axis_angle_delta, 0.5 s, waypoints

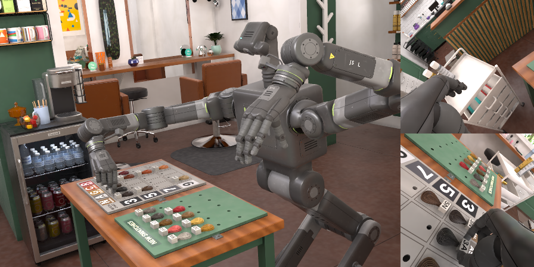R 546 -272 879, 0 0 -100, 1 100 0, 9, tips 15 30 124, 15 63 125, 7 45 63, -11 43 56, -22 42 51. L 441 433 1149, 0 0 -100, -100 0 0, 96, tips 15 12 123, 21 -106 124, 4 -106 125, -13 -107 122, -28 -104 102. Base. Camera 1007 1127 1430, -50 -83 -26, -84 53 -8

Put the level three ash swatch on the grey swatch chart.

right position: 0.0 0.0 0.0; gripper: 1.3; thumb: 0.0 -0.3 0.0; index: 0.0 0.3 0.0; middle: 0.0 0.0 0.0; ring: 0.0 0.0 0.0; little: 0.0 0.0 0.0
left position: 0.0 0.0 0.0; rotation: -0.22 -0.98 0.01 0.1
